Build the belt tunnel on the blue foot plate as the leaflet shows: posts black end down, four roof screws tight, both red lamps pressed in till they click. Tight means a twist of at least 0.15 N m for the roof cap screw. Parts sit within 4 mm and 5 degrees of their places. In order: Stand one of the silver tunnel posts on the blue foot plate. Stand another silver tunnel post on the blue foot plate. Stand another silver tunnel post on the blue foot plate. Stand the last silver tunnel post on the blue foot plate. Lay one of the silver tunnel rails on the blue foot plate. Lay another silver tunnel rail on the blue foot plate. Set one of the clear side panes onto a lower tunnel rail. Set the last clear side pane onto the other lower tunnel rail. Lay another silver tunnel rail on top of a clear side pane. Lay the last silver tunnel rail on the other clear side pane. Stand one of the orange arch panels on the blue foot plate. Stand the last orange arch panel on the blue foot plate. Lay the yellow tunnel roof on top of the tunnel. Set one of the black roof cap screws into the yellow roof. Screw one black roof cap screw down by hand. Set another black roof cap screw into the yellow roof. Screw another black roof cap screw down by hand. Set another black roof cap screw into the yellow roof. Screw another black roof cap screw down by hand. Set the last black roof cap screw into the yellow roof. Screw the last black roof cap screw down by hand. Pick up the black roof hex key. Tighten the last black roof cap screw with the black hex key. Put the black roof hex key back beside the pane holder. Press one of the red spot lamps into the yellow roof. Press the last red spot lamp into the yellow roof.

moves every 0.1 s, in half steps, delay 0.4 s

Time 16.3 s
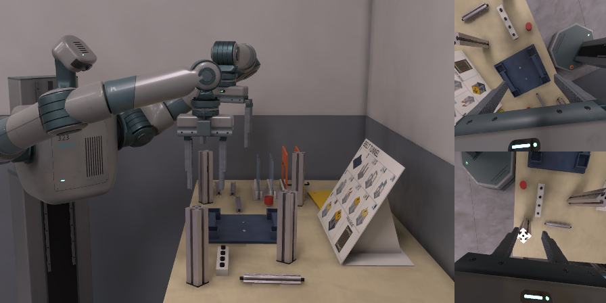C511 R487591566500600500597500477063e402543563 L505579654499600500406499533128e513524739

R494502496500514500500 L657500522e516520472
L656500520e516516459
R496498500 L654500519e515512448
L642502518e513508440
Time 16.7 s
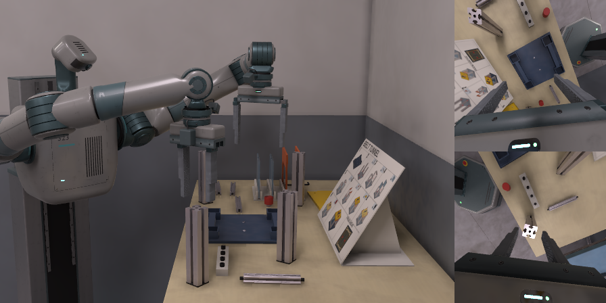C511 R483595561500600500579500438063e399544559 L531580657499600500406499533128e516529739

L623500516
L592498511
L562496508
L533496504
